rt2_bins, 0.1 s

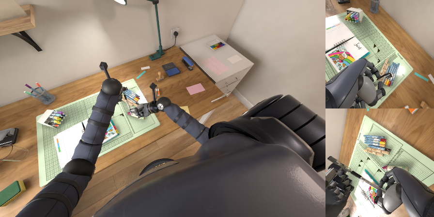R 480 -24 887, 25 96 -12, 47 -23 -85, 0, tips 18 36 106, 19 54 108, 7 45 63, -10 43 56, -22 42 51. L 582 -45 942, 38 -61 -70, -34 -79 51, 2, tips 18 -34 107, 18 -57 108, 6 -45 63, -10 -43 56, -22 -42 51. Camera 108 -32 1486, 43 -24 -87, -49 -87 0

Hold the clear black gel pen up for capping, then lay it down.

0 128 128 128 128 128 128 254 128 128 128 128 128 128 128 128 128 128 128 128 128 128 128 124 129 126 128 128 128 255 128 128 128 128 128 128 128 128 128 128 128 128 128 128 128
